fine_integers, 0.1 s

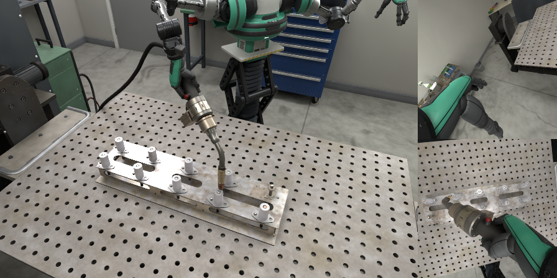R 373 -562 393, 19 71 -67, -8 -67 -74, 5, tips 21 47 120, 18 79 124, 4 56 124, -12 61 121, -28 65 109. L 369 466 459, 0 0 -100, -100 0 0, 96, tips 15 12 123, 21 -106 124, 4 -106 125, -13 -107 122, -28 -104 102. Base. Camera 1149 -982 916, -66 39 -64, 52 86 0
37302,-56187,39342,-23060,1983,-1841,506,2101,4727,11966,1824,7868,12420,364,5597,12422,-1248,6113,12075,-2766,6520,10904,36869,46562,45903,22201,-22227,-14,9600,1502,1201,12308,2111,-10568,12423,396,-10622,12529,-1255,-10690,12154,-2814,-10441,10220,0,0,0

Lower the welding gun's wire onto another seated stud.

37329,-56170,39846,-23197,1958,-2047,0,2045,6849,10708,1995,5962,12134,434,4624,12048,-1248,6130,12082,-2769,6526,10903,36800,46768,45846,22198,-22224,14,9600,1502,1201,12308,2111,-10568,12423,396,-10622,12529,-1255,-10690,12154,-2814,-10441,10220,9,4,3
